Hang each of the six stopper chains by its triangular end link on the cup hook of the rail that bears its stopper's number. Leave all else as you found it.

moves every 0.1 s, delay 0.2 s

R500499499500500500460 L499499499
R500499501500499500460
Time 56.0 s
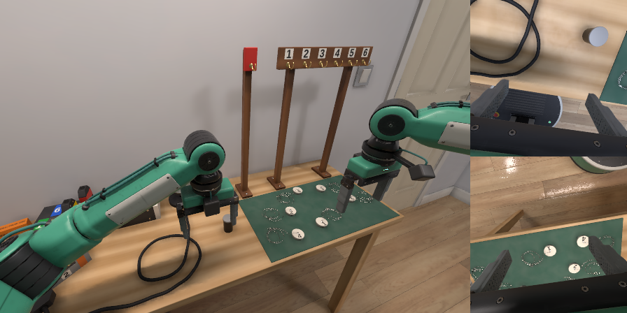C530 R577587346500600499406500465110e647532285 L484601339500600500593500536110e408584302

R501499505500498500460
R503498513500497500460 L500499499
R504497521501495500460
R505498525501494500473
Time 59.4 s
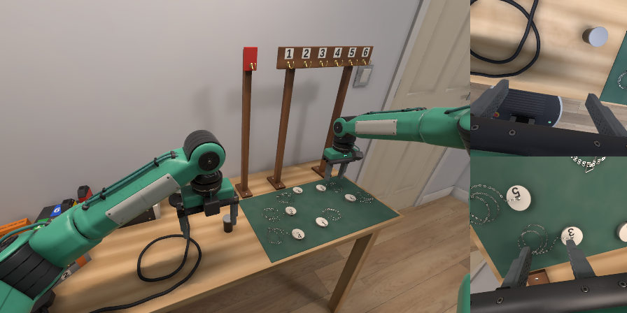C530 R598620417500600499402500479050e614532329 L484601339500600500593500536110e408584302

R502503504501501500500
hold
hold
hold
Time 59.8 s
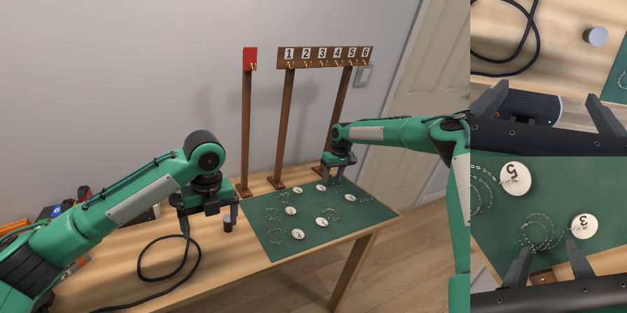C530 R600626422500600500402500482050e609538335 L484600339500600500593500536110e408584302

R499499498500500500462
R500500496
R500501495500499500500
R501501494
R501501494501499500500
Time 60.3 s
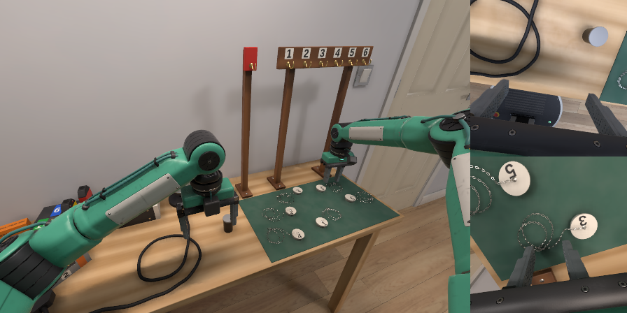C530 R600626422500600500402500482029e610538335 L484600339500600500593500536110e408584302

R501501495501498500500
R500502495
R500502494500499500500
R500502494500499500500
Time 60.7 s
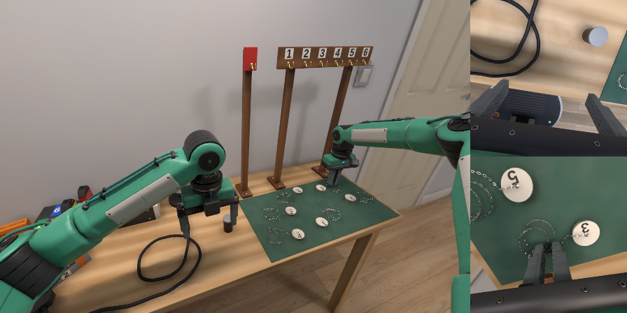C530 R601627420500600500402500480012e612538333 L484600339500600500593500536110e408584302

R501501494
R501502494500499500500
R500502496
R499503498
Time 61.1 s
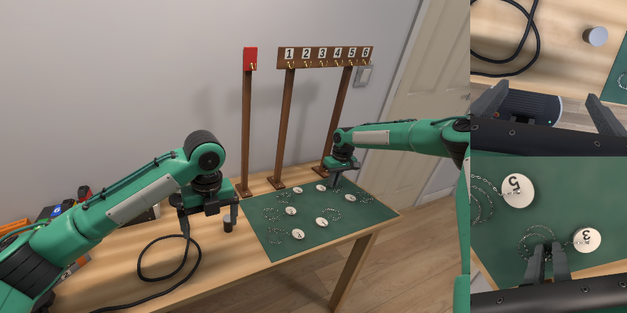C530 R601629418500600500402500478012e613538332 L484600339500600500593500536110e408584302

R499503499
R499503499
R500503499
R500498499
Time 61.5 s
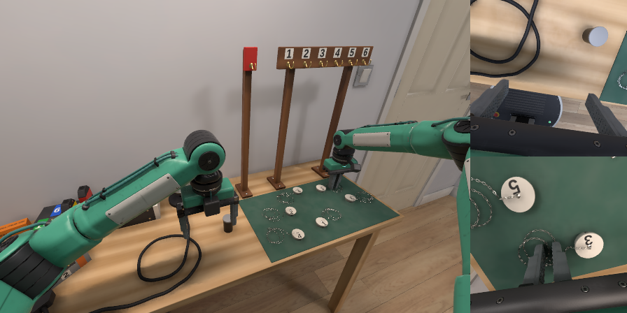C530 R601631418500600500402500478012e614539332 L484600339500600500593500536110e408584302

hold
hold
R499499498
hold
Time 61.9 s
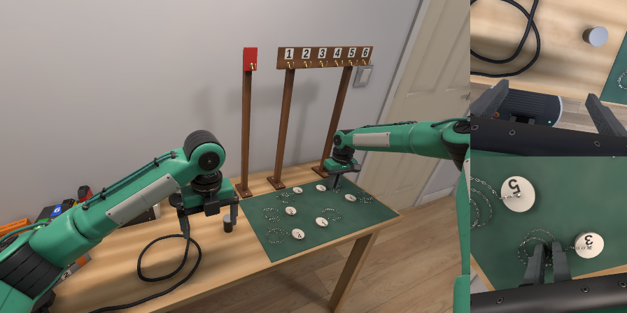C530 R601631418500600500403500478012e613539332 L484601339500600500593500536110e408584302

hold
R498499498500499499523
R497499497
R496499497
R496499498
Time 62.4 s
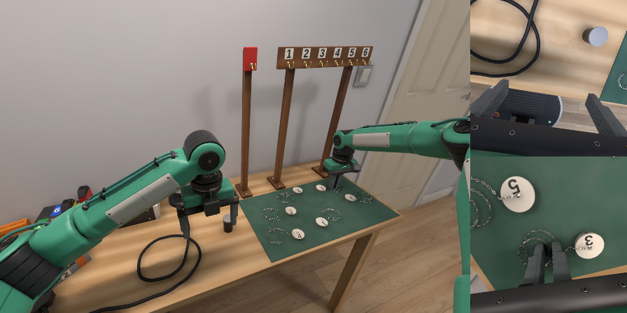C530 R601631418500600500403500477017e613539332 L484600339500600500593500536110e408584302

R496496498
R497493498
R501493500
R505495500
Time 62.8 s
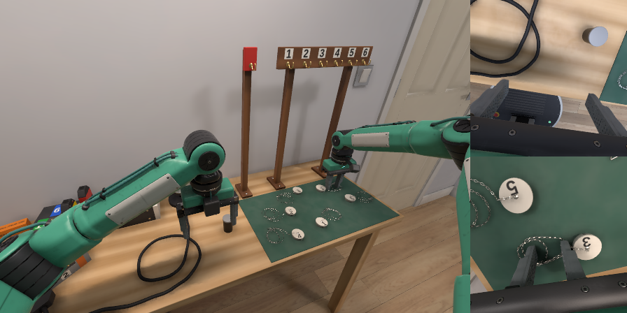C530 R600631417501600500403501477035e613538332 L484600339500600500593500536110e408584302

hold
hold
hold
R499498499500500500478
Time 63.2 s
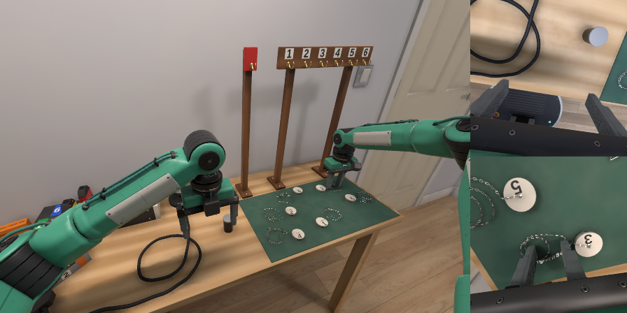C530 R601629417500600500403500477035e614538332 L484600339500600500593500536110e408584302

hold
hold
hold
R500502499
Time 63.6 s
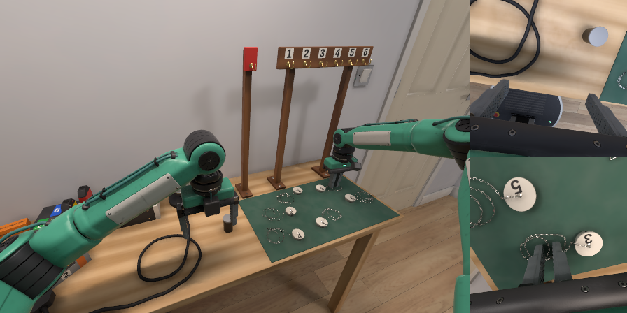C530 R601629417500600500403500477013e614538332 L484600339500600500593500536110e408584302

R500507499
R500508499
hold
hold
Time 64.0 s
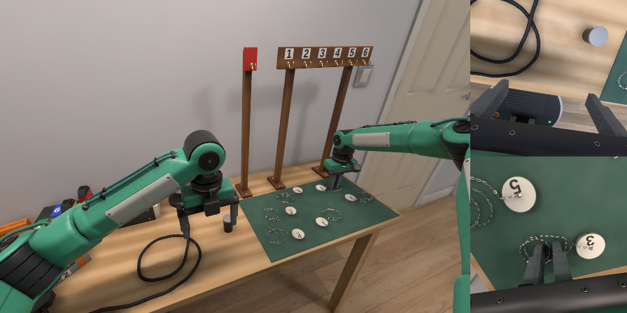C530 R601631418500600500403500477013e613539332 L484600339500600500593500536110e408584302

hold
R499500498500500500497
hold
R500500499500500499497
hold
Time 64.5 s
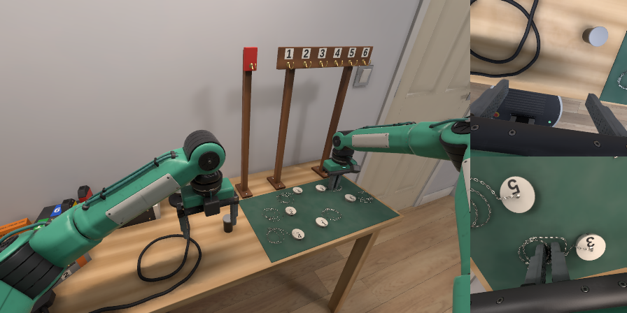C530 R601632418500600500403500477009e613539333 L484600339500600500593500536110e408584302

R501500499500500500497
hold
hold
hold
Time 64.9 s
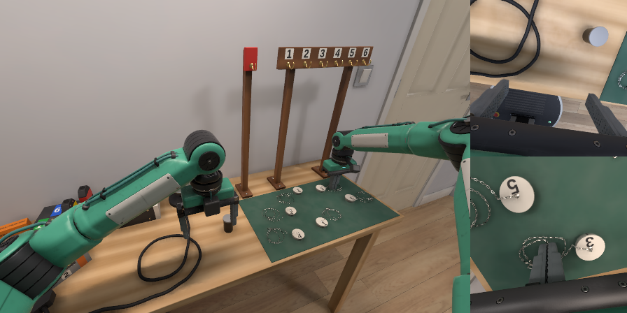C530 R601632418500600500403500477001e613539333 L484600339500600500593500536110e408584302

R505490506
R509478512500499499507
R507460511500495499490
R502445506501490500500
